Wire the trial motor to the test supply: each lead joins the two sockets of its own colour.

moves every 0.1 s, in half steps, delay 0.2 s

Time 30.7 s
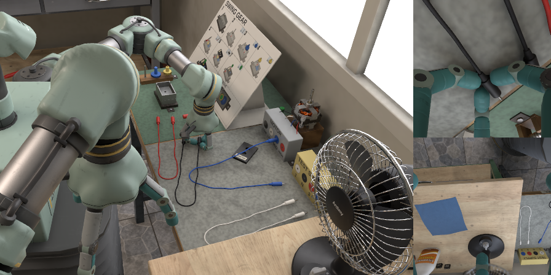C540 R472618344500600500524500597142t500418647i571541647m429541647e439592291 L507717503501599510400500506013t500518633i508495633m487492633e455647543

Lt500479484i477514474m523514476
Lt500483489i482513481m518513483
L498490499m517512484
L498482499
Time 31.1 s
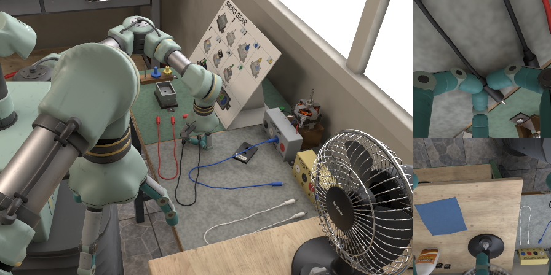C540 R472618344500600500524500597142t500418647i571541647m429541647e439592291 L507717503501599510400500506004t500514630i505495630m493493630e455648543

L500472500t500483489m517513482
L497466500
L497462500
L497464500
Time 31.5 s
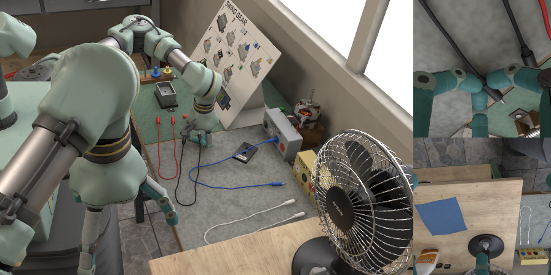C540 R472618344500600500524500597142t500418647i571541647m429541647e439592291 L507715503501599510400500506004t500514631i505495631m494493630e455647543

L498474499
hold
L498494499
hold
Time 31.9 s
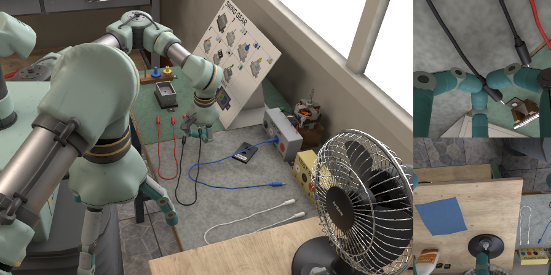C540 R472618344500600500524500597142t500418647i571541647m429541647e439592291 L507710503501599510400500506004t500514631i505495631m494493630e455644544

hold
hold
hold
hold
L501488498503508500500
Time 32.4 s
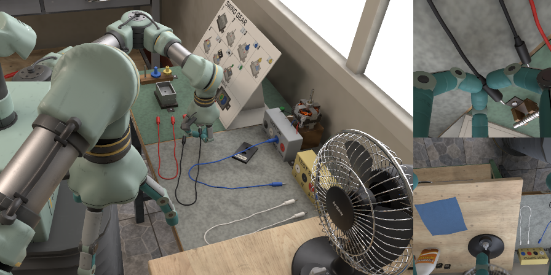C540 R472618344500600500524500597142t500418647i571541647m429541647e439592291 L507710503501599510400500506004t500514631i505495631m494493630e455643543

L504478498504518501500
L511458495510534500500
L515444493512550501500
L523430492516564502500
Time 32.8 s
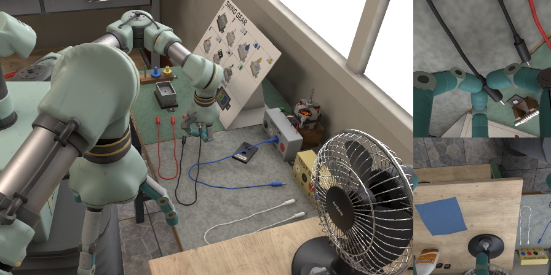C540 R472618344500600500524500597142t500418647i571541647m429541647e439592291 L507709503501599511400500508004t500514631i505494631m494493630e455643543

L529424491519572504500
L537426492523576506500
L543434494524578507500
L554448497525578510500
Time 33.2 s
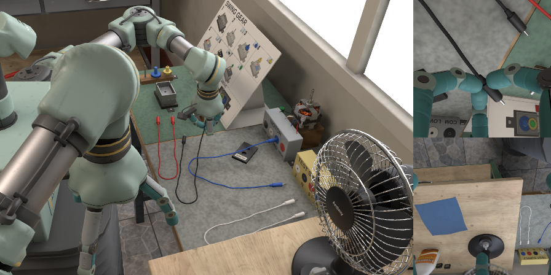C540 R472618344500600500524500597142t500418647i571541647m429541647e439592291 L511699502505598518408497540004t500514631i505494631m494493630e458638541

L563462501526578511500
L575482509527578514500t500481487i479515477m520515479
L580502515528578515500t500479485i476516473m522516475
L580526525529576518500t500477482i474518468m524517470
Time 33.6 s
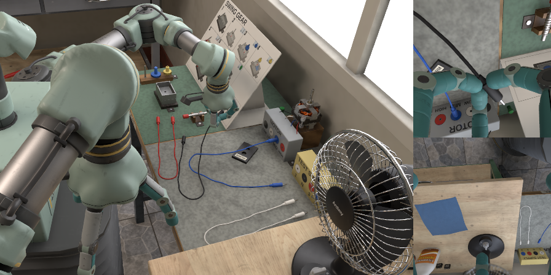C540 R472618344500600500524500597142t500418647i571541647m429541647e439592291 L520690501510595528434485574004t500514631i505494631m494493630e464634535

L576546532530574519500m524518470
L568560539529566518500
L559566542526558516500
L549564542519542511500
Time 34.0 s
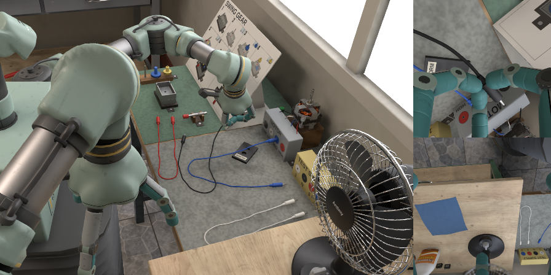C540 R473618344500600500524500597142t500418647i571541647m429541647e439592291 L533692505515591538473467590004t500513631i504494631m494493631e471641529

L541556539513528506500
L534546534
L528536530t500479484i477517472m522516474
L518522520t500482488i480515478m519514480
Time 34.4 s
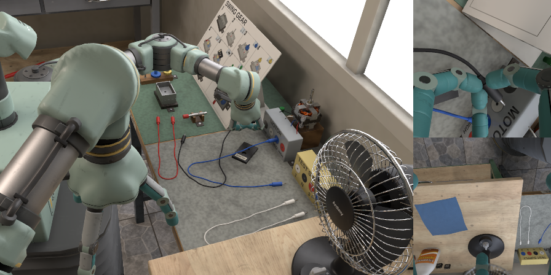C540 R472618344500600500524500597142t500418647i571541647m429541647e439592291 L543703512519588544501455589004t500513631i504495632m494493631e474652527

hold
hold
L497498500500502500500
hold
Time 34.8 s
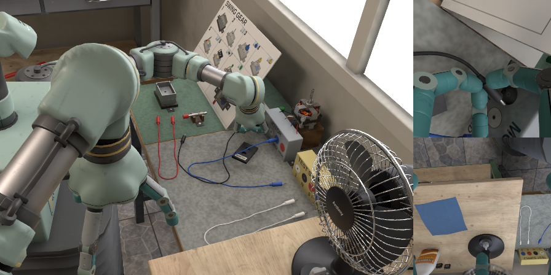C540 R472618344500600500524500597142t500418647i571541647m429541647e439592291 L547708516519588544503454589004t500513632i504494632m494493632e474657526

hold
hold
hold
hold
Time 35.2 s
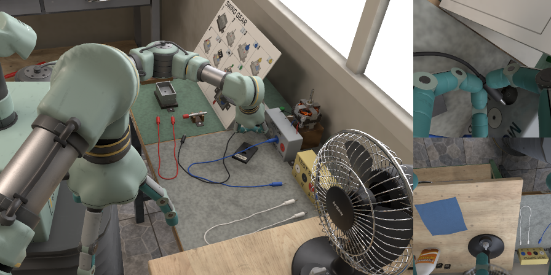C540 R472618344500600500524500597142t500418647i571541647m429541647e439592291 L547708516520588544504454589004t500513632i504494632m494493632e474657526

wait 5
L503500510501498506500
L508504516502498511500
L509506519500498514500
L507506515499500512500
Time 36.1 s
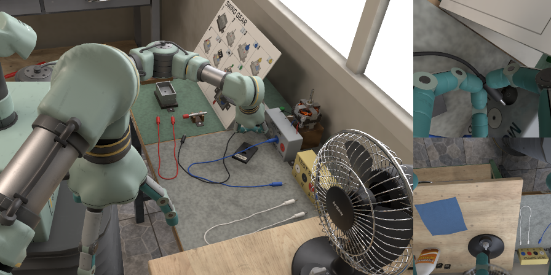C540 R472618344500600500524500597142t500418647i571541647m429541647e439592291 L547708516519588544504454589004t500513632i504494632m494493632e474657526

L505504511
L504502505
L504502501
L504502501
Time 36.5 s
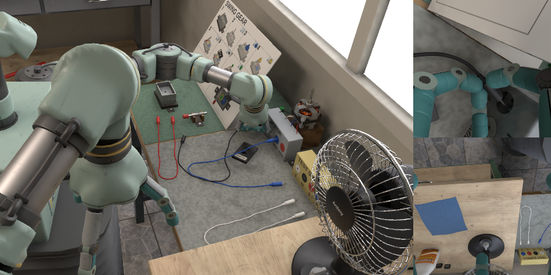C540 R473618344500600500524500597142t500418647i571541647m429541647e439592291 L548709519513589544506455589004t500513632i504494632m494493632e477657523

L504500501
L506498502
Lt500481486i479516476m520516478
L504496501t500479484i476517472m522517474
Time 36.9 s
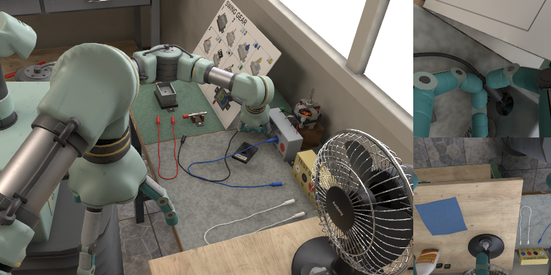C540 R472618344500600500524500597142t500418647i571541647m429541647e439592291 L549710519513589544507455589004t500513632i504494632m494492632e477658522

Lt500477481i474518468m524518470
Lt500476480i473518465m525518468
hold
hold
